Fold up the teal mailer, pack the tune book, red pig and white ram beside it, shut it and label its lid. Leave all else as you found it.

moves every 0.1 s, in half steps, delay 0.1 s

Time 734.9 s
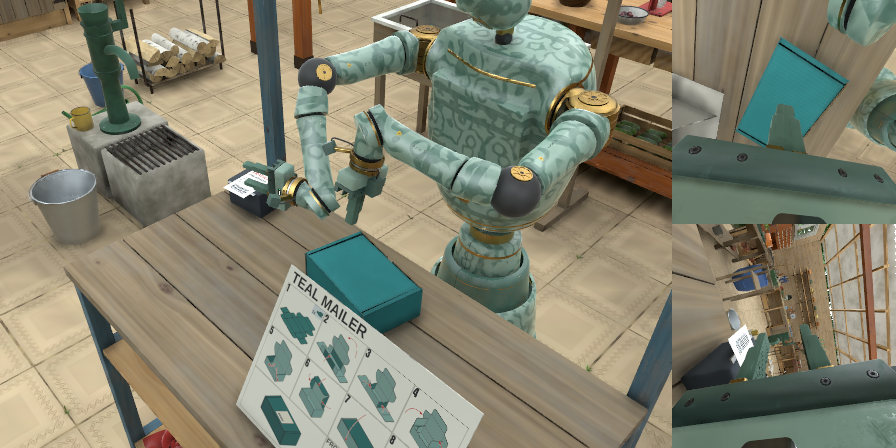C537 R443713580414498552502400498040e488659600 L506703517480598493564519574000e578662483

hold
R503506501
R503536501
R503564501500498500500
R498572505500496500500e503576512
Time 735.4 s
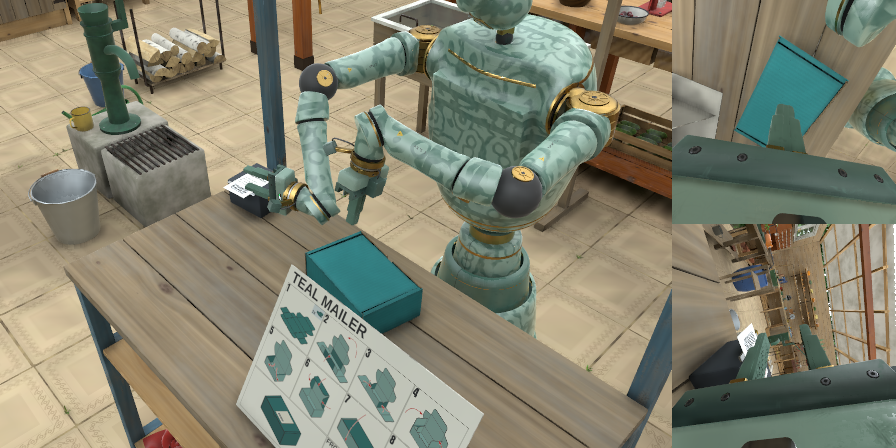C537 R443720580414498551502400498040e489666599 L506703517480598494564518574000e578662483

R489564511
R477542518
R468522522
R462510524
R463504521
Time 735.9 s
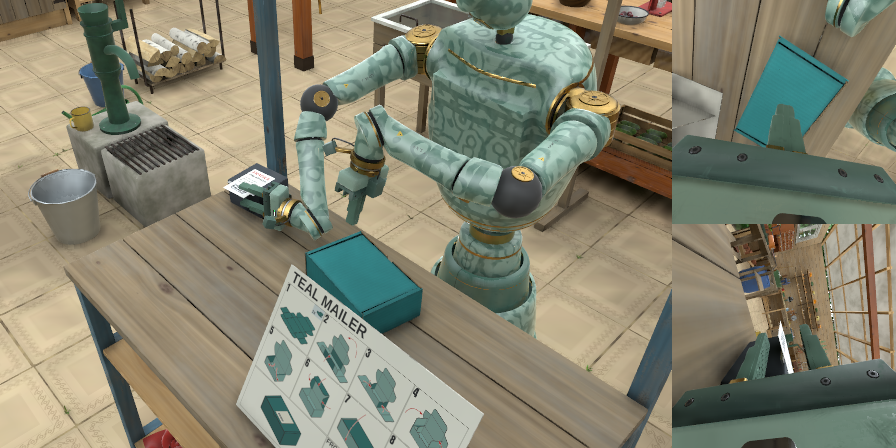C537 R436731584414498550502400498040e488679606 L506703517480598494564518574000e578662483

R479500513
hold
hold
hold
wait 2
R500498500500500500460
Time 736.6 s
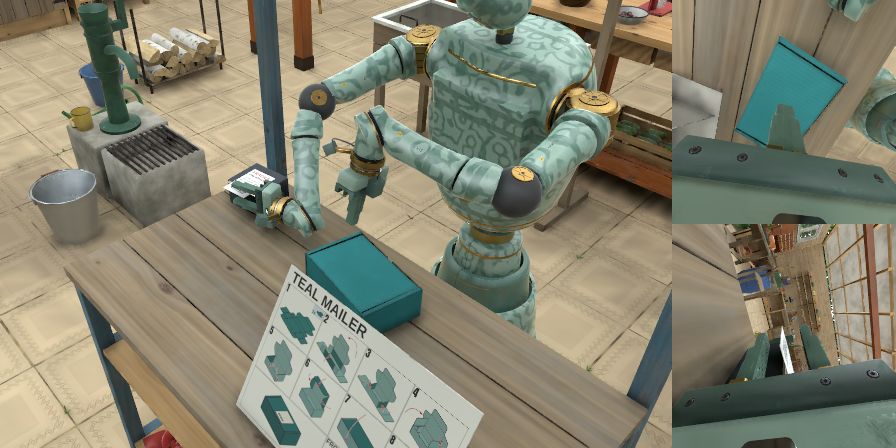C537 R433731586413498550502400499040e487679608 L506703517480598494564518574000e578662483

hold
hold
hold
hold
hold
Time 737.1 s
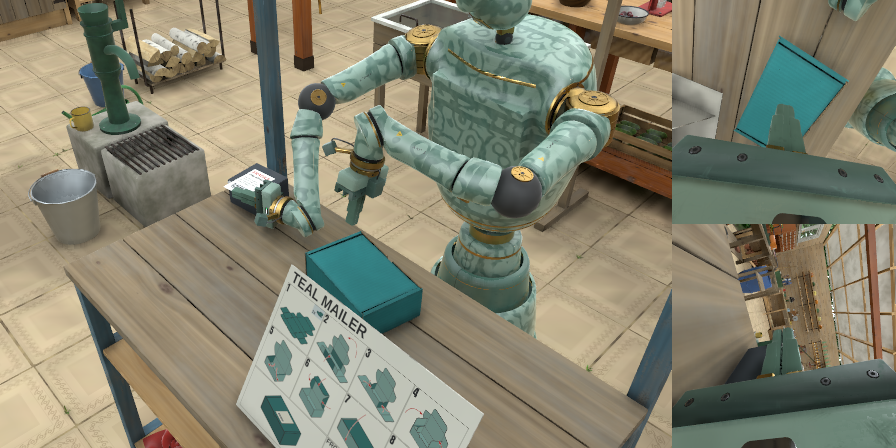C537 R433731586413498550501400499000e487679608 L506703517480598494564518574000e578662483

hold
hold
R503482501
R503462501
R500438500
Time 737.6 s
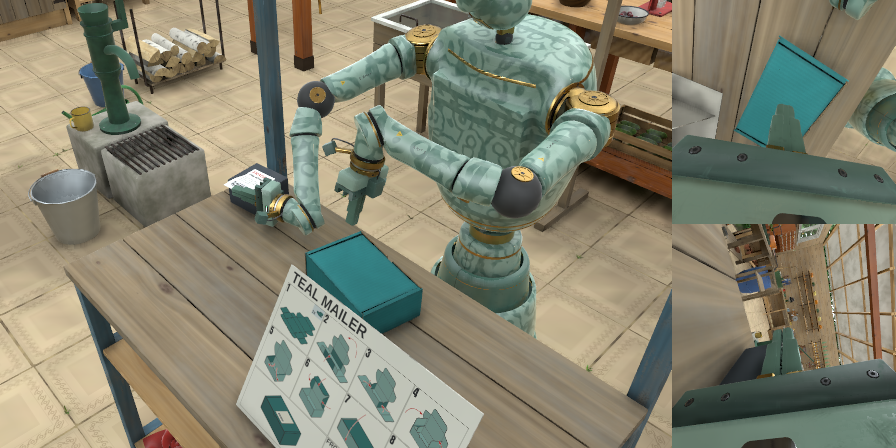C537 R433727586413498550501400499000e486676609 L506703517480598494564518574000e578662483

R500420500
R501412502
R501418502
R500450500
R500482500
